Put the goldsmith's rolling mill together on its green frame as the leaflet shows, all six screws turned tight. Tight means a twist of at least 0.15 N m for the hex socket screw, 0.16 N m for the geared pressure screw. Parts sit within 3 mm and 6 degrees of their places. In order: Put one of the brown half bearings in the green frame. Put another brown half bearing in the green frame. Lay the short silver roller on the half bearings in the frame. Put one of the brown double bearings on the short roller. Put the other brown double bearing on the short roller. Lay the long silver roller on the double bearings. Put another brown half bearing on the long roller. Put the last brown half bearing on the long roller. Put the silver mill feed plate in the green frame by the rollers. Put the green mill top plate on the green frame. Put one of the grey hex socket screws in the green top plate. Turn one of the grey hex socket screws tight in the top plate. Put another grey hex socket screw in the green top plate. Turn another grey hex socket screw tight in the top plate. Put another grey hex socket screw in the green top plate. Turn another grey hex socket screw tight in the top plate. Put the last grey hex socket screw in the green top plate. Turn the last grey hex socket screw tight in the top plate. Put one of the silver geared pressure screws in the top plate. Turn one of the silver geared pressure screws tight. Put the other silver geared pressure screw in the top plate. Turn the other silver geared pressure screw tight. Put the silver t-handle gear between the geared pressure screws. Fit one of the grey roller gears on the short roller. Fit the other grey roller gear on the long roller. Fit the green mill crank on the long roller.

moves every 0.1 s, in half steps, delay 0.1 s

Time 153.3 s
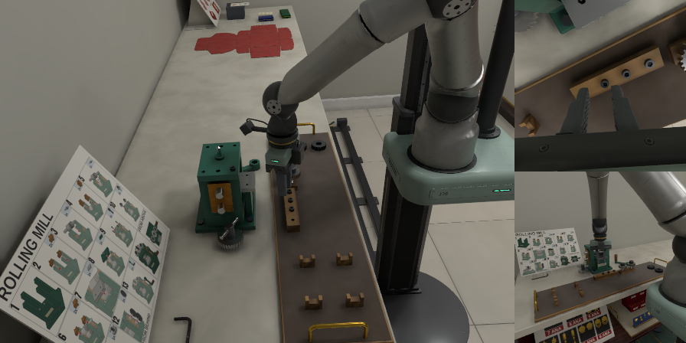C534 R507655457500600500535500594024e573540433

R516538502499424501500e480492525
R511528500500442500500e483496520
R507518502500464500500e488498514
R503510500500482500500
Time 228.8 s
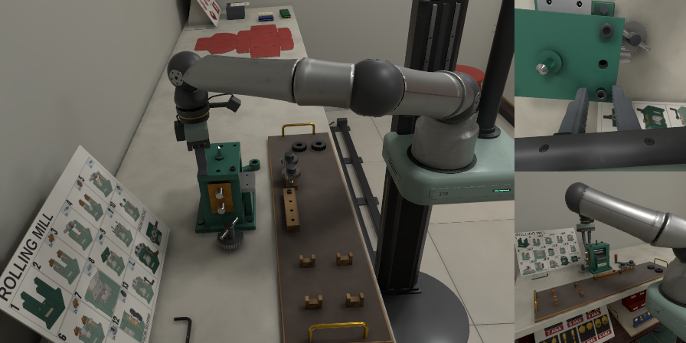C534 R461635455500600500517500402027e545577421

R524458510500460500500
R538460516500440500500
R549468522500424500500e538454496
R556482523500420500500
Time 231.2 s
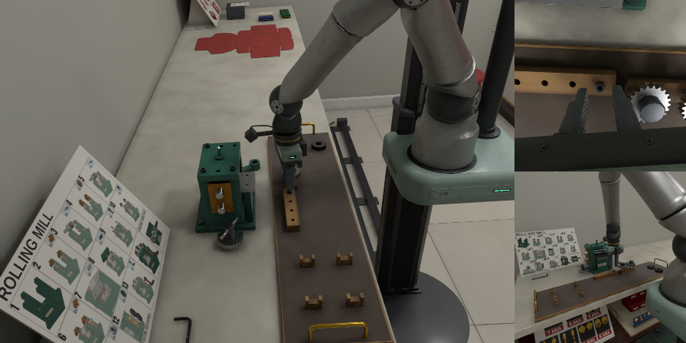C534 R510664476500600500486500599027e563538445

hold
R501514499
R501528499
R500530500e480518491
R500522503
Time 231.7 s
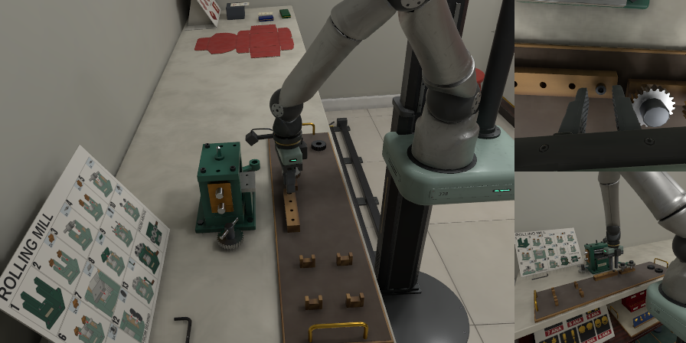C534 R510666475500600500486500599027e561540445

R500512500
hold
hold
hold
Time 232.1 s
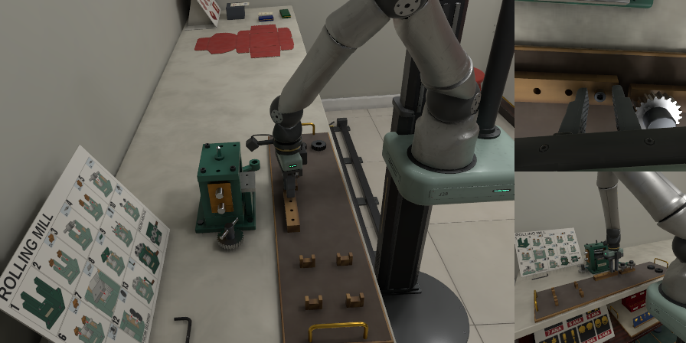C534 R510670475500600500486500599027e558542444

R500500500500500500473
hold
hold
hold
R500496500
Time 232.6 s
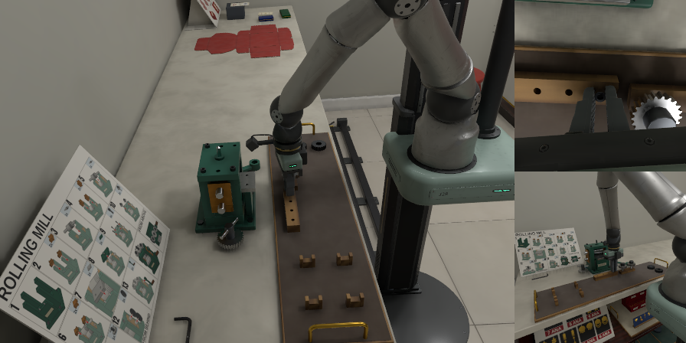C534 R510670475500600500486500599012e558542444

R500488500
R500476500500498500500
R497464500500494500500
R490452501500480500500
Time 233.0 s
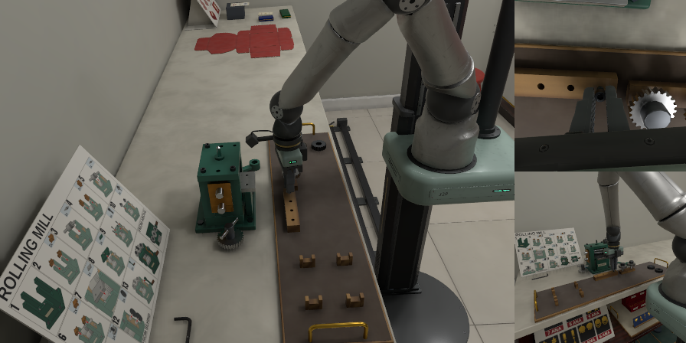C534 R510667475500600500485500599012e560540444

R482444504500460500500
R472436508500440500500
R466432508500422500500
R460432508500414500500
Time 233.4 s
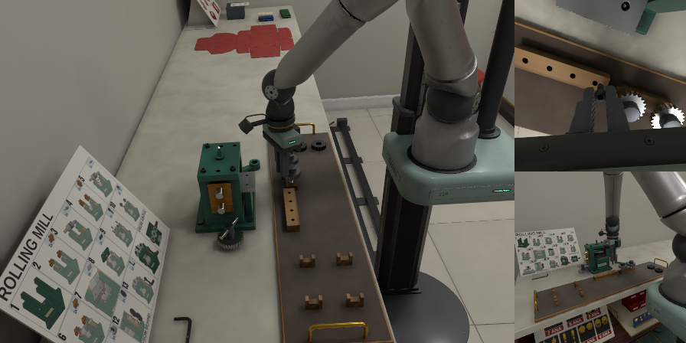C534 R506653477500600499451501587012e566535449

R459432509501414501500e512482533
R459432509501414501500
R457434508500412500500
R452438511500412500500
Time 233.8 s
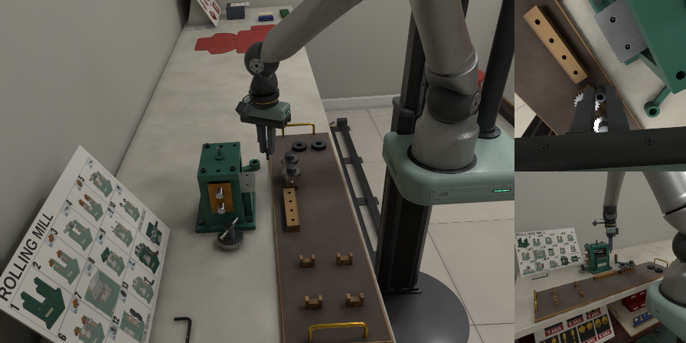C534 R497638478500600500407500538012e569530457

R448444512500414500500
R443458511500416500500
R439478512500418500500
R446496511499430501500
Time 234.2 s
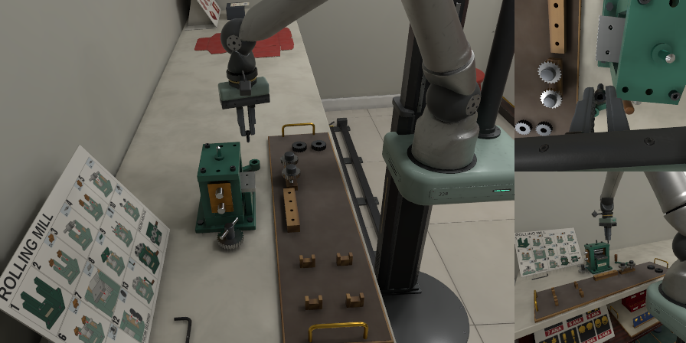C534 R485627481500600500404500473012e566530464

R463506508499452501500
R482508504500472503500
R493504501
R499502501500498500500
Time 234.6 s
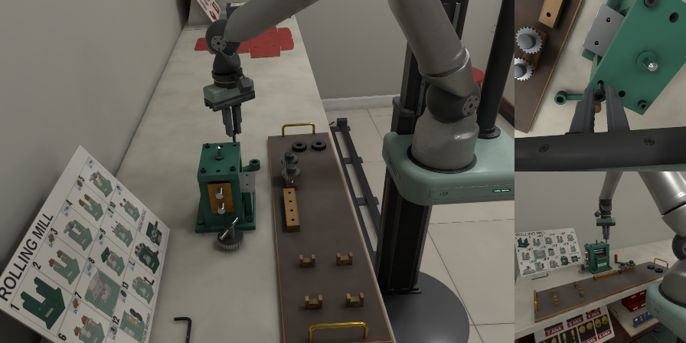C534 R478628482499600500417499444012e559533466

R500500500
hold
R500502500
R499510501
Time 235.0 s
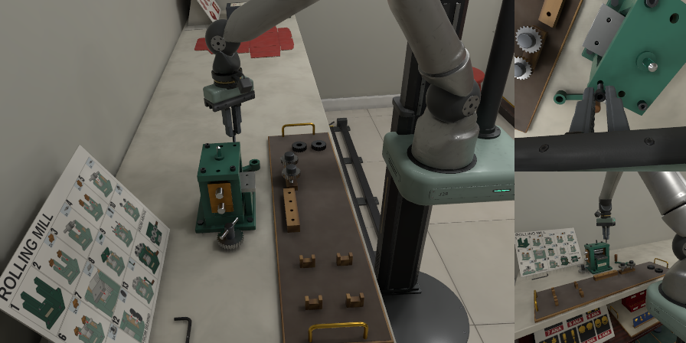C534 R478628482500600500417500444012e559533466

R499514501
R500514500
R500514500
R500514500e494506491
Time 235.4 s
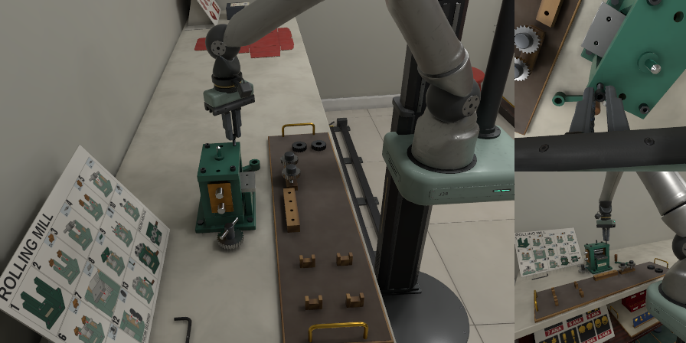C534 R478631483500600500417500444012e558534466

R500514500
R501516499
R501514499
R500510500
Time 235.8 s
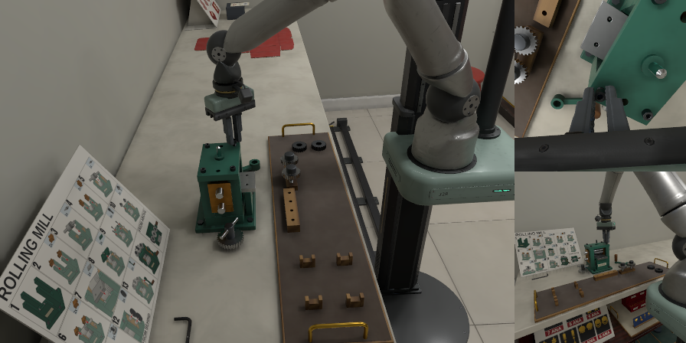C534 R478635483500600500417500444012e557535465

R500506500
hold
hold
R500504500500548500500
R500504500500594500500
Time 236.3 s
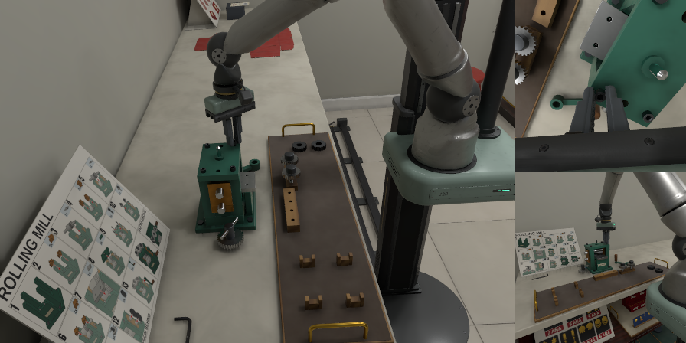C534 R478635483499600500417500444012e556535465

R501504499499608499500
R501504499499610499500e495514463
R500504500501612499500
R500504500501610499500
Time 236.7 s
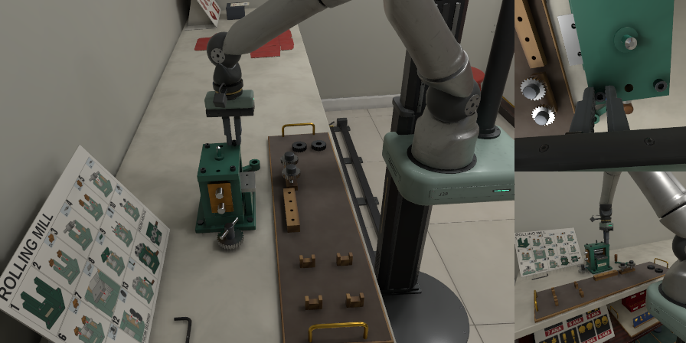C534 R478635483499600499401500517012e556537459

R500504500499610499500
R501504499500610500500e492522460
R501504499501612499500
R500504500501612499500
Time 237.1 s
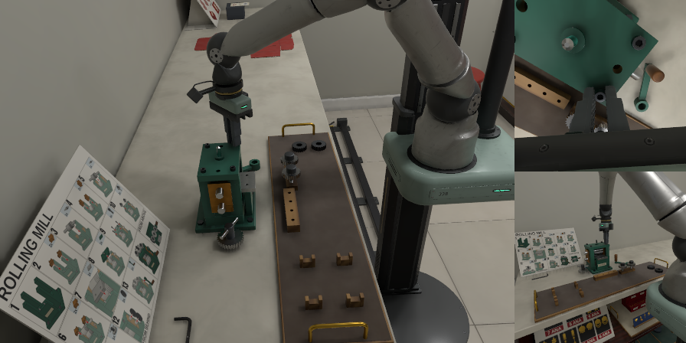C534 R478635483500600500446500584012e555541451

R500504500499610499500e491528459
R500504500500610500500
R500504500500612500500
R500502500500610500500e491534462
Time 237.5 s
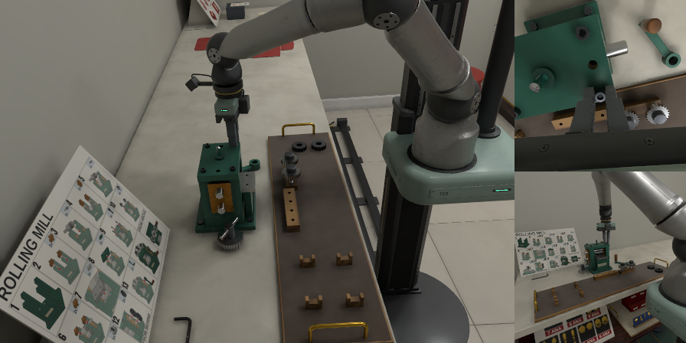C534 R478635483500600500526500597012e553547442

R500502500500610500500
R500502500500612500500
R500502500500612500500e489540466
R500502500500610500500
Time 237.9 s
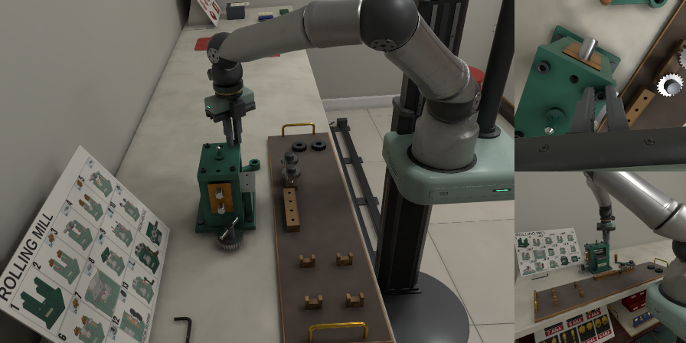C534 R478635483500600500589501545012e551554435

R500502500499610499500
R500502500499610499500e488542473
R500502500501610499500
R500502500501610499500
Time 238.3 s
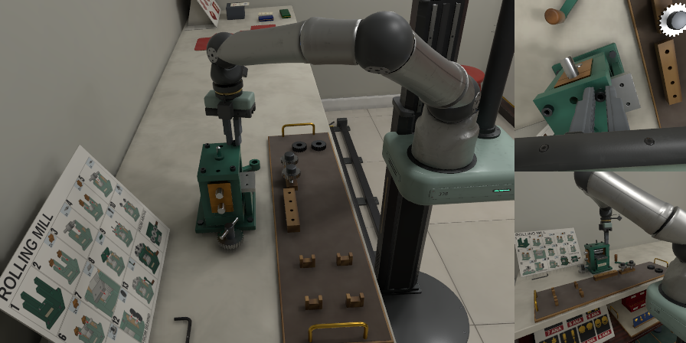C534 R478635483500600499593500464012e549562429

R500502500500610500500e489540477
R500502500500610500500
R500502500501610499500e489540483
R500502500501602499500
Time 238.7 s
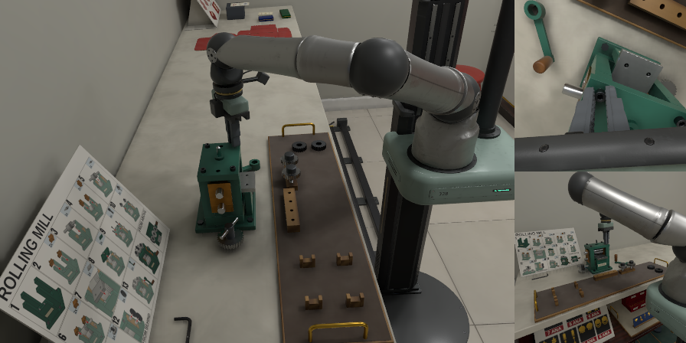C534 R478635483500600500536500407012e546570424

R500502500500564500500
R500502500500522500500
hold
hold
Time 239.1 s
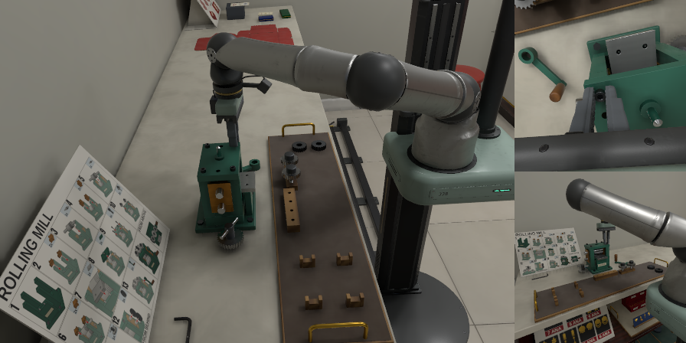C534 R478635483500600500488500401012e545574422

R500504500500500500510
R500506500500492500507
R500506500500452500500e501494501
R500500500500412500500
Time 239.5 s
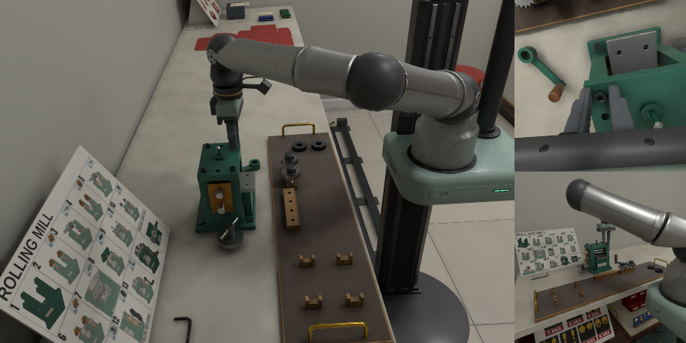C534 R478636483500600500495500400019e545575422

R500498500500394500500
R500498500500392500500e510466516
R500500500500390500500
R500500500500390500500e510466519
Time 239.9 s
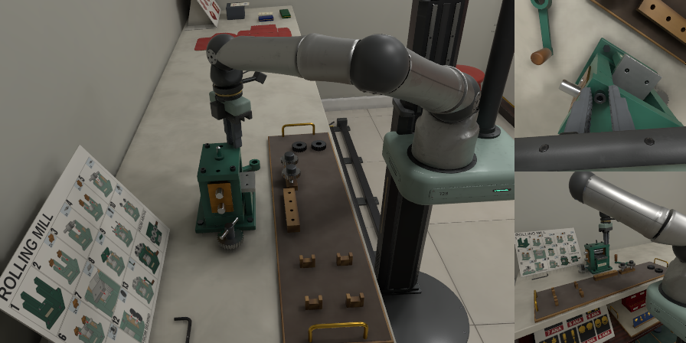C534 R478636483500600500567500426019e547568425

R501498501499390501500
R500500500500392500500
R500500500500392500500e510466524
R499500499500390500500
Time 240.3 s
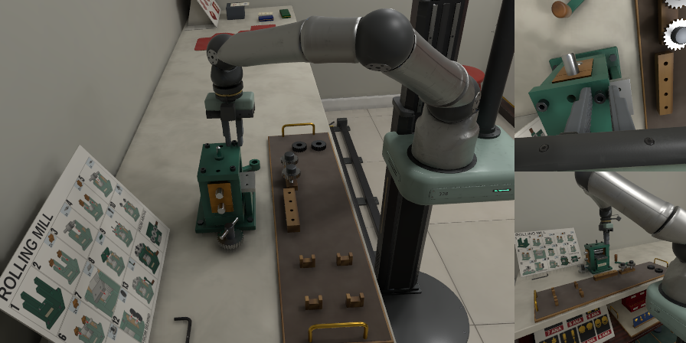C534 R478636483500600500600500500019e549560430

R500500500500390500500e510466527
R501500501499390501500
R500500500500392500500
R500498500500392500500e509470533
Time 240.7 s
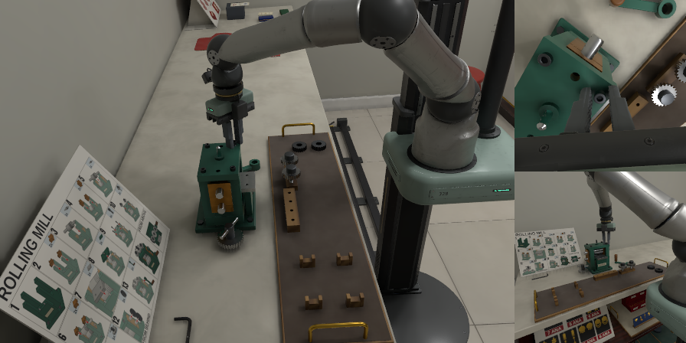C534 R478636483500600500567500575019e551552437

R499500499500390500500
R500500500500390500500
R501500501500390500500e507474535
R500500500500390500500
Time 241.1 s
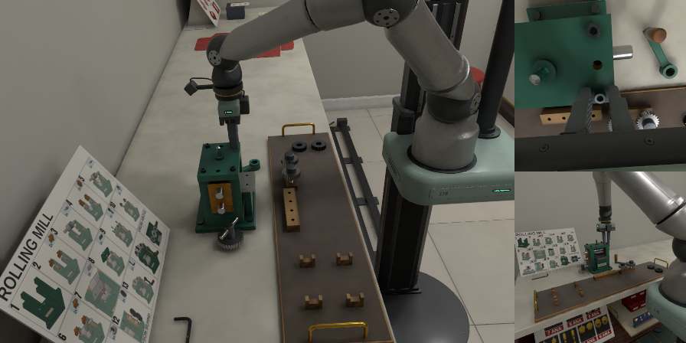C534 R478636483500600500489500599019e553545445

R499500499500392500500
R500498500500392500500
R500500500500390500500e505482534
R500500500500390500500
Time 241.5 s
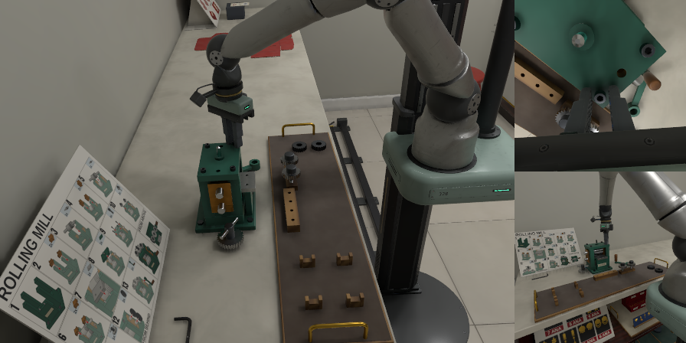C534 R478636483500600500419500559019e555540453

R500500500499390501500
R501500501499392501500e505488531
R500500500500392500500
R500500500500398500500
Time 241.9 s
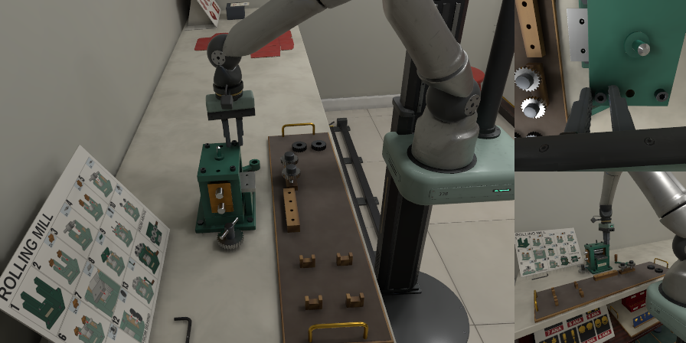C534 R478636483500600500402500480019e556537460

R500498500500436500500
R500500500
hold
R501500501500500500481
